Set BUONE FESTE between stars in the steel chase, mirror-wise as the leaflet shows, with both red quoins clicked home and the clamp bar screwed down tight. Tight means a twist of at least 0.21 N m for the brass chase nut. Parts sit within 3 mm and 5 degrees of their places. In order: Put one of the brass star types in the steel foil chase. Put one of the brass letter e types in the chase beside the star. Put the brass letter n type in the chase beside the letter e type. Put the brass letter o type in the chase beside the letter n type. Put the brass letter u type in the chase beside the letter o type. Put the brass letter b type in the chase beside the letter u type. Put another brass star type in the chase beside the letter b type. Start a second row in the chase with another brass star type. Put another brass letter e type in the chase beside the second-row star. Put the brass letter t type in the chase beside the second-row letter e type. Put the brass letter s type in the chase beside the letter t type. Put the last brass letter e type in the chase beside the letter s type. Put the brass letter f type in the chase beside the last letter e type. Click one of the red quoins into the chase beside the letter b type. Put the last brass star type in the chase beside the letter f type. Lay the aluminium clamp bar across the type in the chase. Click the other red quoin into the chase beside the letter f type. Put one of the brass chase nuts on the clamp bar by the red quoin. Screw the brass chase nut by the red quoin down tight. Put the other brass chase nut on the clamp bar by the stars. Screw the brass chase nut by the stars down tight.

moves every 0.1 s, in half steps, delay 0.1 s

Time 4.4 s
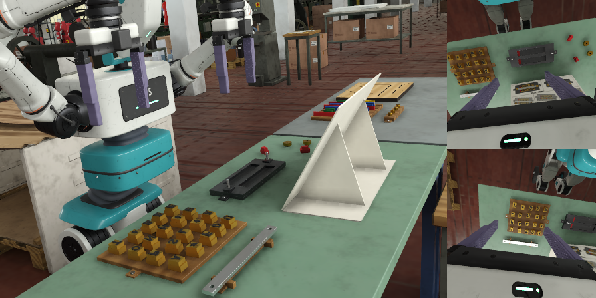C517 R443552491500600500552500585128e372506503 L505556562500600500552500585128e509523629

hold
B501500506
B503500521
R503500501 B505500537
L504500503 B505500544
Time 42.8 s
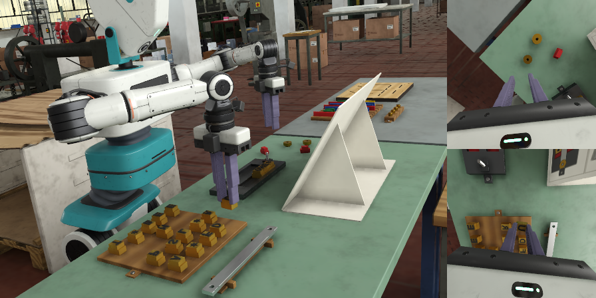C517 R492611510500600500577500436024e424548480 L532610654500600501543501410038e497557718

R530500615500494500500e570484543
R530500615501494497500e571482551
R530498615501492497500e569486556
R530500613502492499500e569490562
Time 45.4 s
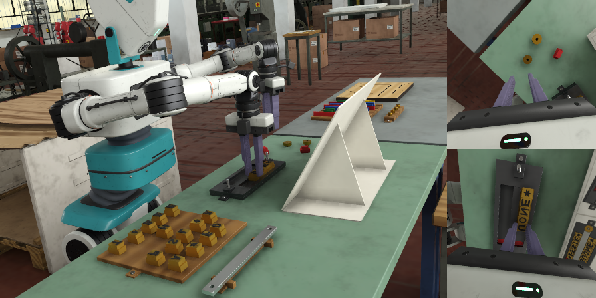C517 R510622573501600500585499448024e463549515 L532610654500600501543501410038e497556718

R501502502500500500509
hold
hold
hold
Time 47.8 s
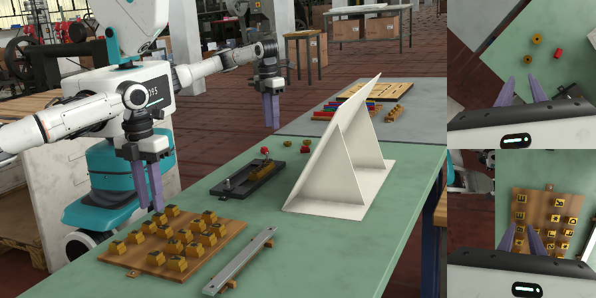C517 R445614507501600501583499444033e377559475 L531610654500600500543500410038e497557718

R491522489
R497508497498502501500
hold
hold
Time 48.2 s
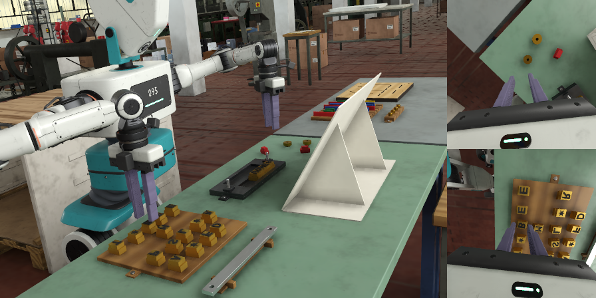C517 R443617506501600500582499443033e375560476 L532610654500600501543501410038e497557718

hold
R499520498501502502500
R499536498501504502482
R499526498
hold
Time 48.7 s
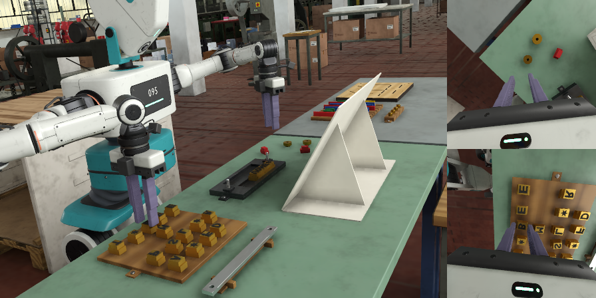C517 R443621505500600500582500442033e375561476 L532610654500600501543501410038e497557718

hold
hold
hold
R502494499
R502472499
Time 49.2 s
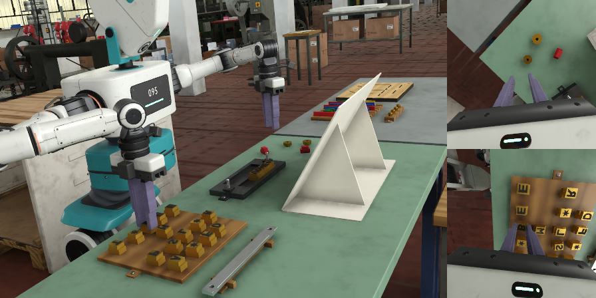C517 R443622505500600500581500442024e375561476 L532610654500600501543501410038e497557718

R504450505
R527444528
R553454554500498500500e588456487
R574474573500496500500
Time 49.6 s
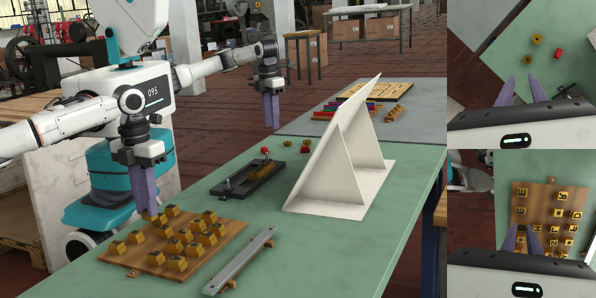C517 R446613508500600500581500442024e380558475 L531610654500600501543501410038e497557718

R584490582
R585500586500498500500
R586502588502496499500
R587500590e621472541
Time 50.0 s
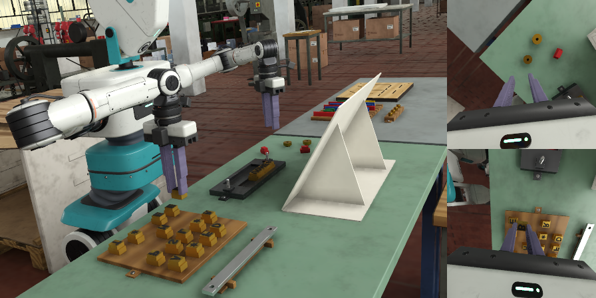C517 R463610525499600499583501444024e409548476 L532610654500600501543501410038e497557718

R586500588501498497500e615474552
R588500587500498496500e607482560
R588500587501498497500e598490565
R587500585501496497500e591494573
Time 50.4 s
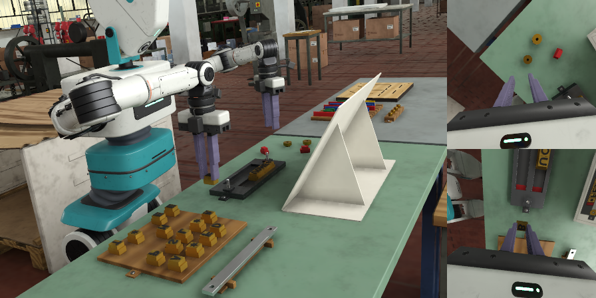C517 R483610544499600499584500445024e435542487 L532610654500600501543501410038e497557718

R587502585e582496579
R580514579501498497500
R569528567
R542540539503498497500
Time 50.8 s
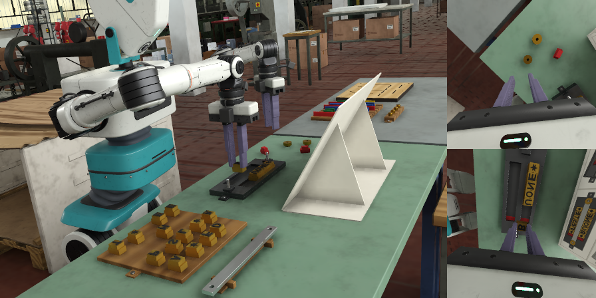C517 R501611563499600499585500447024e455542505 L532610654500600501543501410038e497557718

R515542511
R502528499
R499510498
R500502500
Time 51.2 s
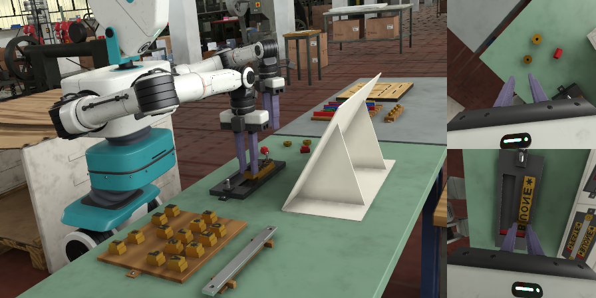C517 R507619568501600500585500448024e459546509 L532610653500600501543501410038e497557718

hold
hold
hold
R502504499
R503508501500502500500
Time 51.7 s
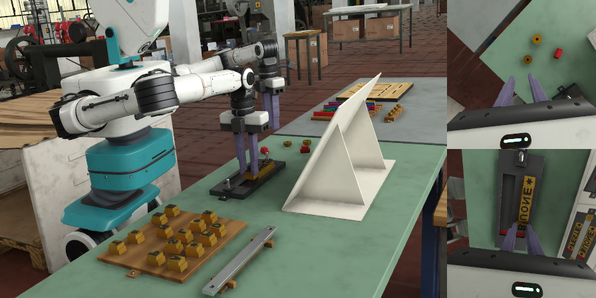C517 R507619568501600500585500448024e459546509 L532611654500600501543501410038e497557718

R503514503
R503518503
R501512502
hold
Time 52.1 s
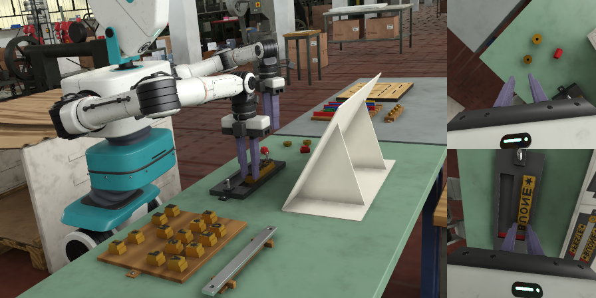C517 R507622568500600500585500447024e460548510 L532610654500600501543501410038e497557718

hold
R501502502500500500514
R501502502500500500509
hold
hold
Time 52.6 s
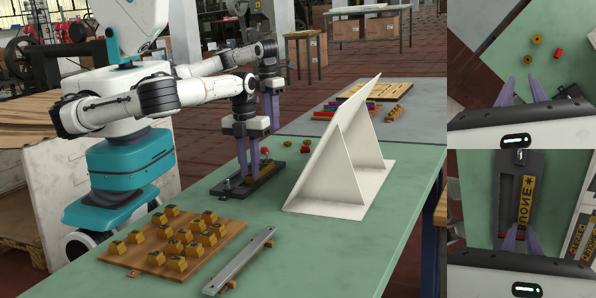C517 R507622568500600500585500447024e460548510 L532610654500600501543501410038e497557718

hold
hold
R499486498
R499462498
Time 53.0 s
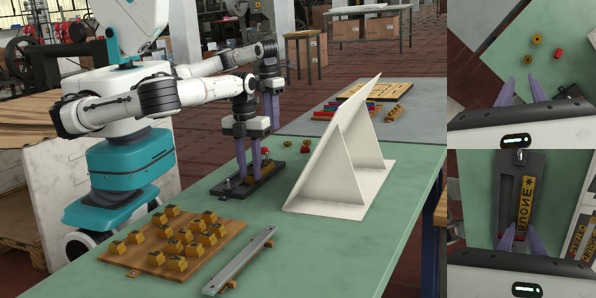C517 R507623568500600500585500447033e461548510 L532611654500600501543501410038e497557718

R489452479
R473460444
R459474415500498500500
R451490401
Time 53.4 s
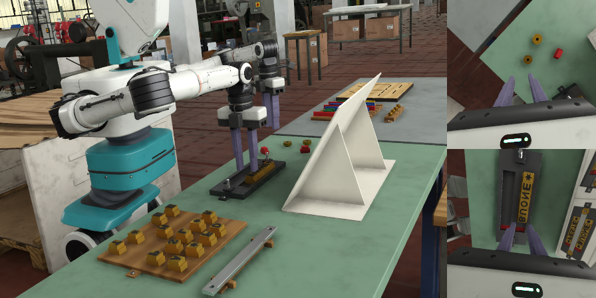C517 R503613560501600500585499447033e452544500 L532611654500600500543501410038e497557718

R447498398501498502500
R447500398499498503500e418504432
R447500398499498503500e415506440
R447500398499496503500e411510446
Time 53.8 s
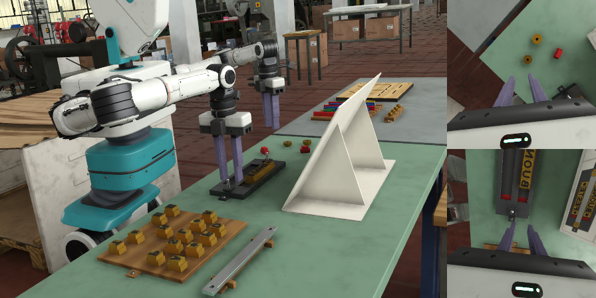C517 R491613538501600500586499449033e433546485 L532610654500600500543500410038e497557718

R446502397e407512454
R446502397498498501500
R448500400
R452500405498498501500
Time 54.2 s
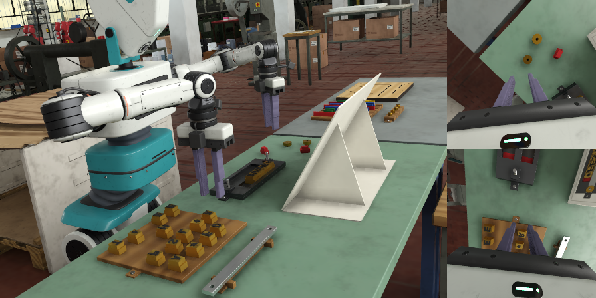C517 R479613515501600500587499450033e412550476 L532611654500600500543501410038e497557718

R463508427
R479522459
R493524483
R498514496
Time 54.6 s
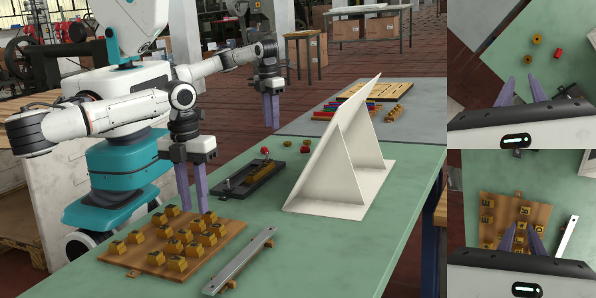C517 R472615502501600500587499451033e402553474 L532610654500600501543501410038e497557718

hold
R500500500500500500500
hold
hold
R502520499
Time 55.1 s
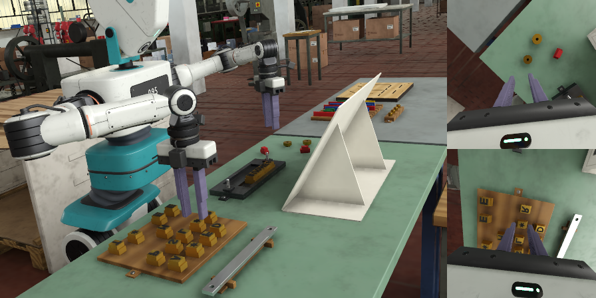C517 R472617502501600500587499451033e402553474 L532610654500600501543501410038e497557718

R502536499501500502482
R500526500
R500508500
hold
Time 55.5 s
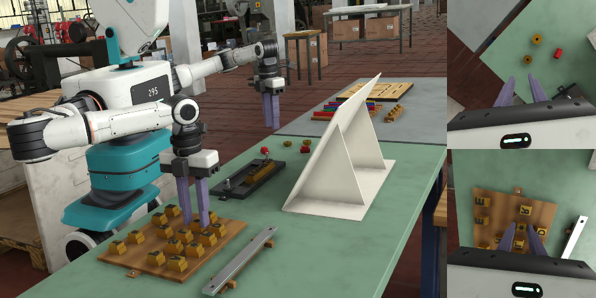C517 R472622501500600500587501451033e403555474 L532611654500600501543501410038e497557718

hold
hold
R500496500
R500476500
R502452506
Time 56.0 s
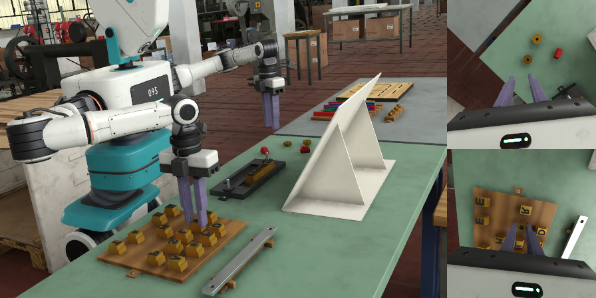C517 R472621501500600500587501451024e403554474 L532611654500600501543501410038e497557718

R515444531500502500500e525468507
R530450557e550466512
R542470580e575474519
R549490597500502500500e587476527
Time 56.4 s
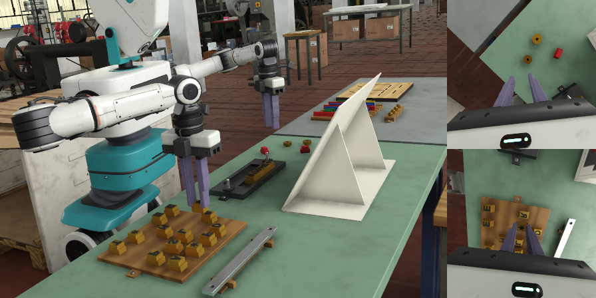C517 R477610510500600500587500450024e413548476 L532610654500600501543501410038e497557718

R551500602e590478534
R551500602
R552500604501502497500
R552500604
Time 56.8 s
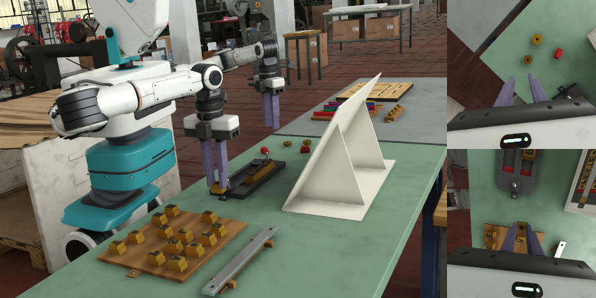C517 R488610533499600499586500449024e434544486 L532610654500600501543501410038e497557718

R551498602
R550502600502502499500
R546516589e564496565
R537530573
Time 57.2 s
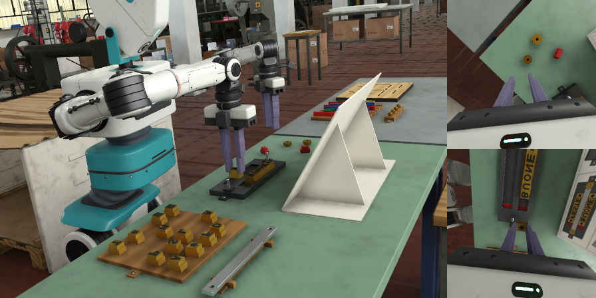C517 R498610553499600500586500448024e449543497 L532610654500600501543501410038e497557718

R521538541
R507540512
R502526499
R500510496
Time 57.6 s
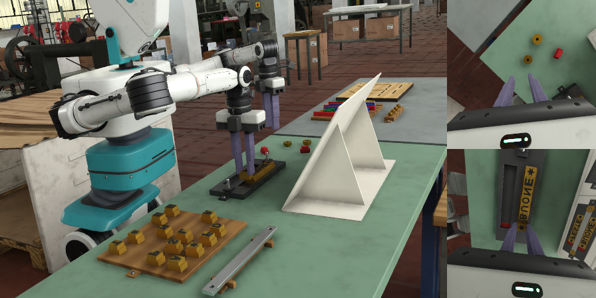C517 R504619563500600500585500448024e456546505 L532610654500600501543501410038e497557718

hold
hold
hold
R502502504
R502506506499502498500
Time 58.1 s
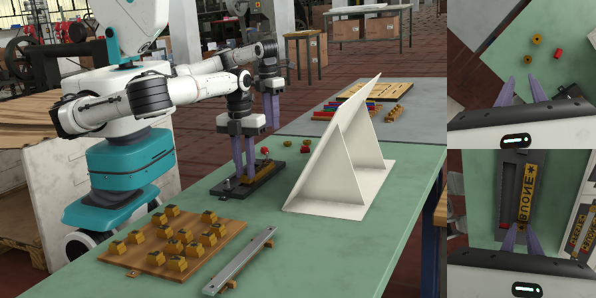C517 R504619563500600500585500448024e456546505 L532610654500600501543501410038e497557718

R502512506
R502518506500500500500
R502512504
R501504502
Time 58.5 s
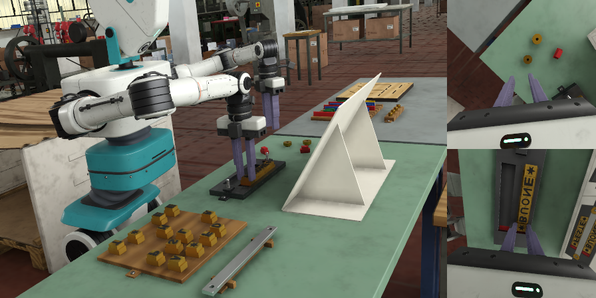C517 R504622564500600500585500447024e457548506 L532610654500600501543501410038e497557718

hold
hold
R500502500500500500515
R500502500500500500509
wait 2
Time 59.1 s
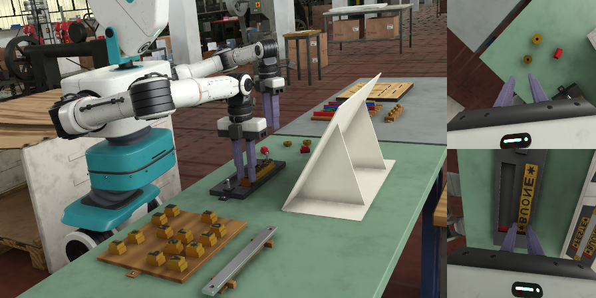C517 R504622564500600500585500447028e457548506 L532610654500600501543501410038e497557718

hold
hold
hold
hold
R500484500
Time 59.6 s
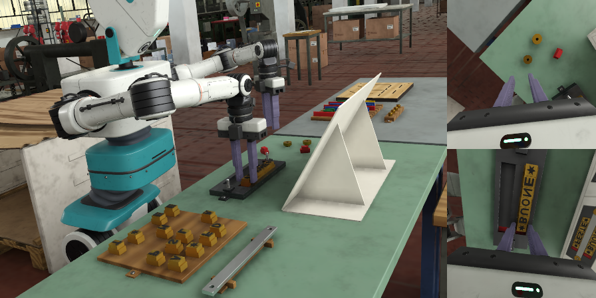C517 R504623564500600500585500447033e457548506 L532610654500600501543501410038e497557718

R499458498
R480450478
R450462447
R427478422500502500500
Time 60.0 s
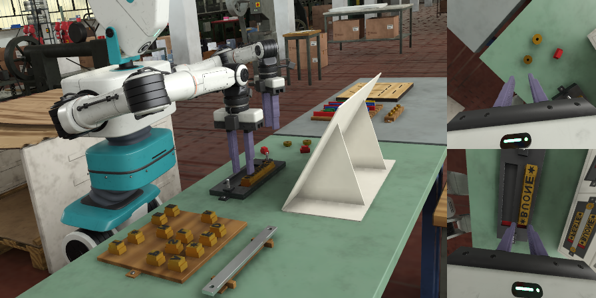C517 R499614558501600500585499447033e452544500 L532611654500600500543501410038e497557718

R418492413
R416500411501502502500e405504427
R415502410e394506433
R413500410499502503500
